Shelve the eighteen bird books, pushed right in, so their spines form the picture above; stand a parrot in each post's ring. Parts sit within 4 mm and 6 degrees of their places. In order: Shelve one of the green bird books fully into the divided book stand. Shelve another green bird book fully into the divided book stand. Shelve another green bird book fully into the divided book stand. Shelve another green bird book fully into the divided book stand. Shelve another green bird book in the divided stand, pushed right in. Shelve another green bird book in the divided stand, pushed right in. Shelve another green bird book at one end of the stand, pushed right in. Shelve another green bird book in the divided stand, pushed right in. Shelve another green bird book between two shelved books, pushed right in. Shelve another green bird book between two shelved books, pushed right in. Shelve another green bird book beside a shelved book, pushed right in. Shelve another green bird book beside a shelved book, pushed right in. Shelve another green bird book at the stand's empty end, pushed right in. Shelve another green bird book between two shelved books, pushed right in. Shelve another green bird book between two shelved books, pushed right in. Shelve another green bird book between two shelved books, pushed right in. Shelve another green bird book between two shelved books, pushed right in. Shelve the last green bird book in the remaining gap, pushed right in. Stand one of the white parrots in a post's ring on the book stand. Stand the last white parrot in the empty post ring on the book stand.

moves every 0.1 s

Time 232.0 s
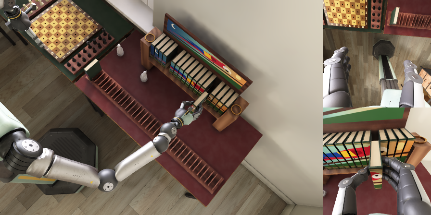C572 R560812354563540566573498431019t500479644i523517647m500517646r477516647e454793261 L364761422500600500574500433126t500576645i523426647m500426647r477426647e287686419

hold
R500499501
R502499503
R504498506
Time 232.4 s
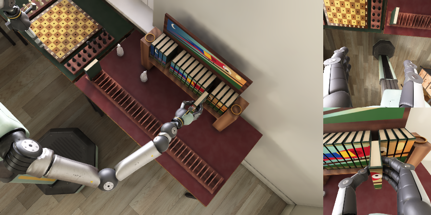C572 R560813355563540566573498432019t500479644i523517647m500517646r477516647e454793262 L364761421500600500574500433126t500576645i523426647m500426647r477426647e287686419

R505497508
R503497506
R499498502
hold
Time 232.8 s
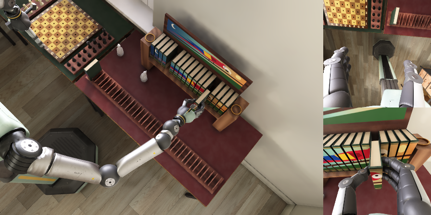C572 R563813358563540566573498432019t500479644i523517647m500517646r477516647e455792265 L364761422500600500574500433126t500576645i523426647m500426647r477426647e287686419

hold
hold
hold
R506498508
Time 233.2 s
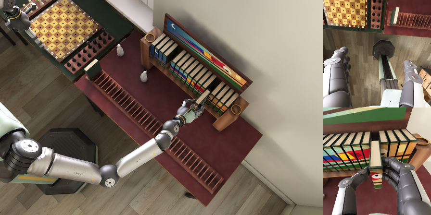C572 R562813357563540566573498431019t500479644i523517647m500517646r477516647e455792265 L364761421500600500574500433126t500576645i523426647m500426647r477426647e287686419

R514498517
R517497521
R516498520
R510501515
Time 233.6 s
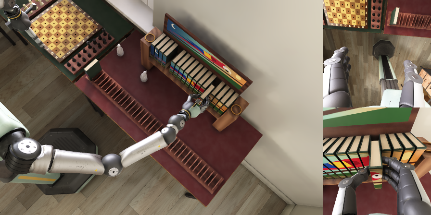C572 R570813365563540566573498432019t500479644i523517647m500517646r477516647e459789278 L364761422500600500574500433126t500576645i523426647m500426647r477426647e287686419

R504504508
R500503502
hold
hold
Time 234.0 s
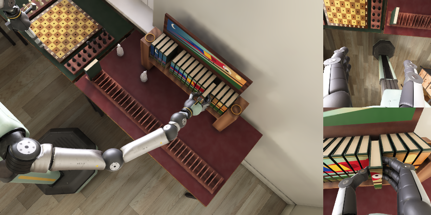C572 R572815368563540566573498432019t500479644i523517647m500517646r477516647e460788282 L364761421500600500574500433126t500576645i523426647m500426647r477426647e287685419

hold
hold
R498499500499500500500
Rt500513496i500492497m500494498r500493498
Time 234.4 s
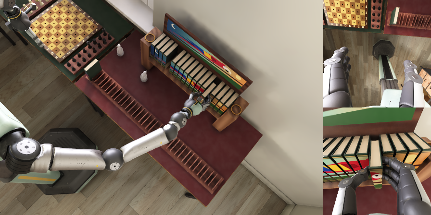C572 R572815368564541566573497431019t500479644i523517647m500517646r477516647e460788283 L364761422500600500574500433126t500576645i523426647m500426647r477426647e287686419

Rt500500501i500500501m500499500r500499500
Rt500499500i500501500m500501500r500501500
hold
Rt500500499i500501499m500501499r500501499
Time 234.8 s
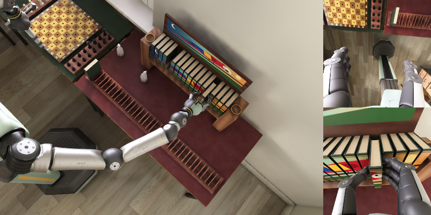C572 R572815368563541566573497432023t500477645i523518647m500518647r477518647e460787283 L363761421500600500574500433126t500576645i523426647m500426647r477426647e287686419

R498499500t500499499
Rt500496500i500504500m500504500r500504500
Rt500496500i500504500
Rt500498500i500504500m500504500r500504500
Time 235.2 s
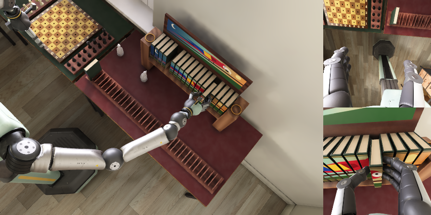C572 R572815368563541566573497432029t500475645i523522647m500521646r477521647e460787283 L364761422500600500574500433126t500576645i523426647m500426647r477426647e287686419

Rr500503500
R495503496
R489513489
R483524484500499501500
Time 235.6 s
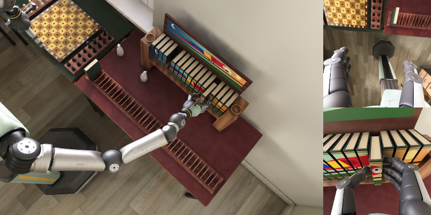C572 R570818366564541565573497431032t500474645i523524647m500523646r477523647e458790280 L364761422500600500574500433126t500576645i523426647m500426647r477426647e287686419

R479532483501499502500e490517477
R478531490501499502500
R480523504
R488512514500499501500
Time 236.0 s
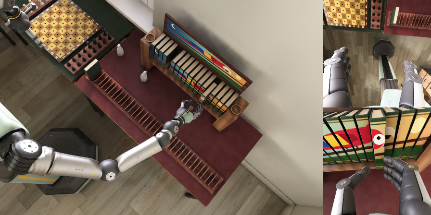C572 R562831362562542567574499432032t500474645i523524647m500524646r477524647e454797272 L364760421500600500574500433126t500576645i523426647m500426647r477426647e287686419

R500504516
R509499515
R511499515
R511498513
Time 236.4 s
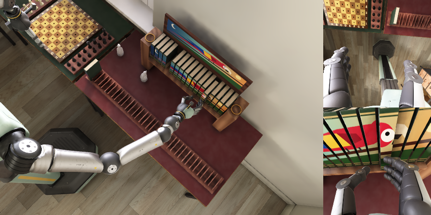C572 R565832369561542567574500433032t500474645i523524646m500524646r477524647e456795281 L364761422500600500574500433126t500576645i523426647m500426647r477426647e287686419

R508499511
R505498508
R501498504
hold
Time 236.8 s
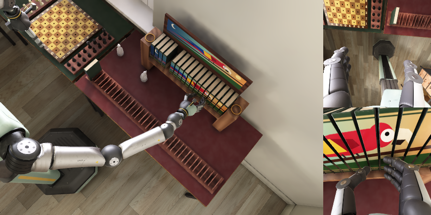C572 R568832372561542567574500433032t500474645i523523646m500524646r477524647e457792287 L363761421500600500574500433126t500576645i523426647m500426647r477426647e287686419

hold
Ri500502501
R493497495
R481495484
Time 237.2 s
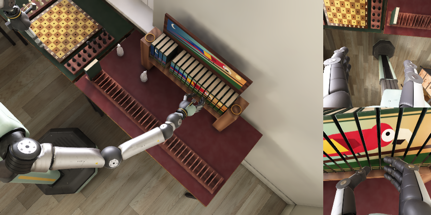C572 R566832371561542567574500433032t500474645i523524647m500524646r477524647e457793286 L364761422500600500574500433126t500576645i523426647m500426647r477426647e287686419

R467497481500500500500
R455498489i500499500e483521457
R448501501e482518465
R447504510e482517476
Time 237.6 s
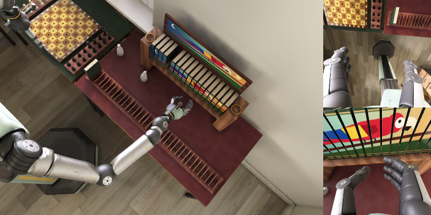C572 R546832368561543567574500433032t500474645i523524647m500524646r477524647e449802267 L363760421500600500574500433126t500576645i523426647m500426647r477426647e287686419

R447507515e482517484
R448507516e483516488
R447507516e483515490
R447506514e484514492
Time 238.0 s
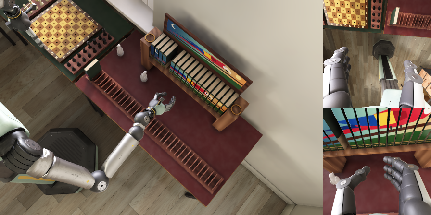C572 R524836375561543567574500433032t500474645i523524647m500524646r477524647e442809260 L364761422500600500574500433126t500576645i523426647m500426647r477426647e287686419

R448506514e484514495
R448507514e484515498
R448507515e484515500
R448507515e484514502
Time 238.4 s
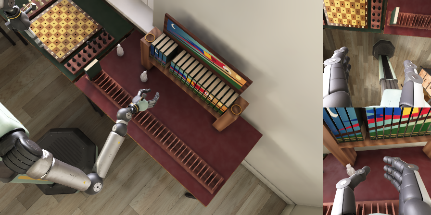C572 R501839381561542567574500433032t500474645i523524647m500524646r477524647e434815258 L363761422500600500574500433126t500576645i523426647m500426647r477426647e288686419

R448507515e483515504
R449506514e483515507
R449507514e483515509
R448507514e482516513
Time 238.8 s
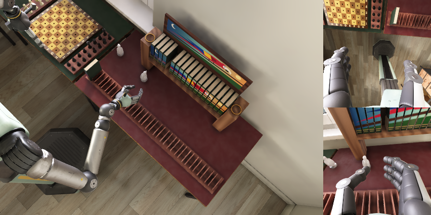C572 R479842388561542567574500433032t500474645i523524647m500524646r477524647e427822260 L363761422500600500574500433126t500576645i523426647m500426647r477426647e288686419

R449507514e481516516
R447507514e479517519
R449507514e477517522
R449507514e474517525
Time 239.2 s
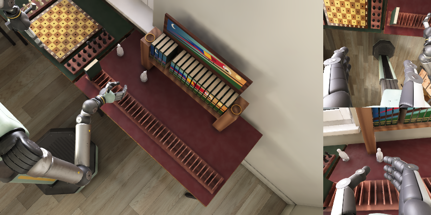C572 R456846394561542567574500433032t500474645i523524647m500524646r477524647e417829267 L363761422500600500574500433126t500576645i523426647m500426647r477426647e288686419

R449507514e471516527
R449507514e469515527
R449507513e466513527
R448507514e464511527
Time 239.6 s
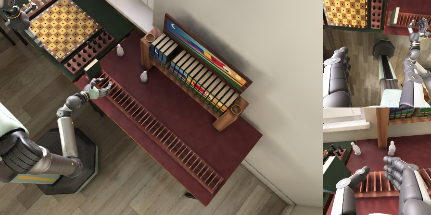C572 R433849401561542567574500433032t500474645i523524647m500524646r477524647e404836278 L363761422500600500574499433126t500576645i523426647m500426647r477426647e288686419

R449508514e463508526
R449507515e463506525
R449507515e463503525
R451507516e464501524
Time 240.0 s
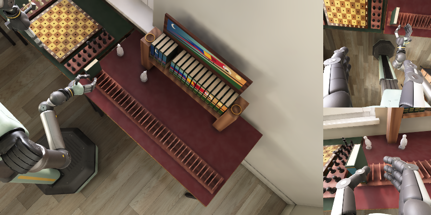C572 R411852408561542567574500433032t500474645i523524647m500524646r477524647e388839289 L363761422501600500574499433126t500576645i523426647m500426647r477426647e288686419

R456508516e468499523
R466509516e475497521
R479508513e485497516
R493504508
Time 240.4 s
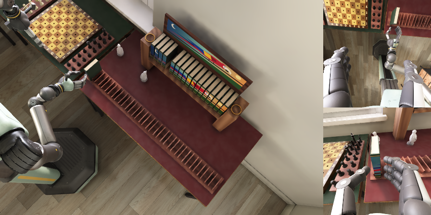C572 R398856415561542567574500433032t500474645i523524647m500524646r477524647e377838297 L363761422501600500574499433126t500576645i523426647m500426647r477426647e288686419

R501501502
hold
hold
R500499499
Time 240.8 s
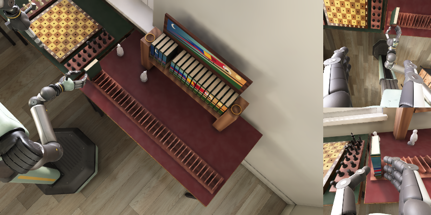C572 R399856415561542567574500433032t500474645i523524647m500524646r477524647e377838298 L363761422501600500574499433126t500576645i523426647m500426647r477426647e288686419

hold
hold
hold
R502500498
R502501497
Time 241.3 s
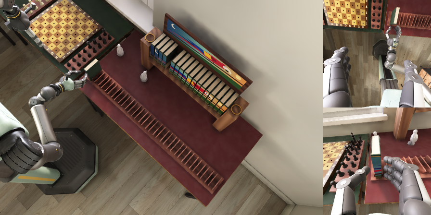C572 R399856415561542567574500433032t500474645i523524647m500524646r477524647e377838298 L363761422501600500574499433126t500576645i523426647m500426647r477426647e288686419

hold
hold
R507501506
R514503513
